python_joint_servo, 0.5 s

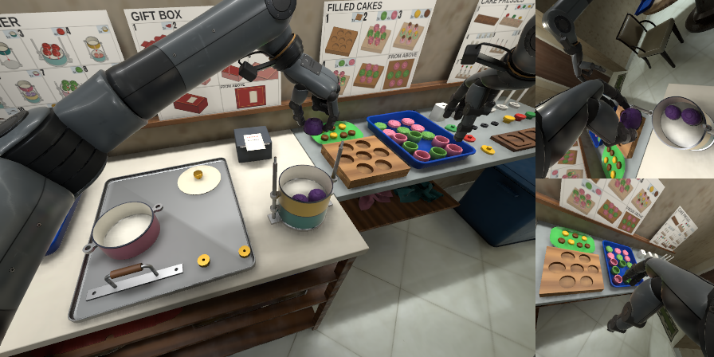R joints 77 114 -66 98 -92 70 -142, 520 -472 260, 0 0 -100, 86 -51 0, 80, tips 17 -1 124, 28 95 125, 6 95 125, -13 40 67. L joints 91 25 -52 75 107 -74 -49, 559 -166 263, 20 -14 -97, 41 91 -5, 23, tips 17 -19 124, 26 -72 125, 6 -44 68, -13 -41 60. Torso joints 574. Base. Head -7 43. Camera 132 -12 513, 72 -9 -69, -12 -99 0
right.servo_j([1.348, 1.982, -1.155, 1.710, -1.603, 1.216, -2.479])
right.gripper.move(0.080)
right.move_thumb(0.017, -0.001, 0.124)
right.move_index(0.028, 0.095, 0.125)
right.move_middle(0.006, 0.095, 0.125)
right.move_ring(-0.013, 0.040, 0.067)
left.servo_j([1.595, 0.431, -0.904, 1.317, 1.875, -1.294, -0.852])
left.gripper.move(0.023)
left.move_thumb(0.017, -0.019, 0.124)
left.move_index(0.026, -0.072, 0.125)
left.move_middle(0.006, -0.044, 0.068)
left.move_ring(-0.013, -0.041, 0.060)
torso.move(0.574)
base.move(0.000, 0.000, 0.000)
head.move(-0.122, 0.759)

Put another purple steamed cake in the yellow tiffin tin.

right.servo_j([1.349, 1.983, -1.155, 1.708, -1.600, 1.217, -2.481])
right.move_thumb(0.017, -0.002, 0.124)
right.move_index(0.028, 0.094, 0.125)
right.move_ring(-0.013, 0.041, 0.066)
left.servo_j([1.428, 0.410, -1.031, 1.394, 1.780, -1.119, -0.913])
left.gripper.move(0.008)
left.move_thumb(0.018, -0.023, 0.123)
left.move_index(0.026, -0.068, 0.124)
torso.move(0.573)
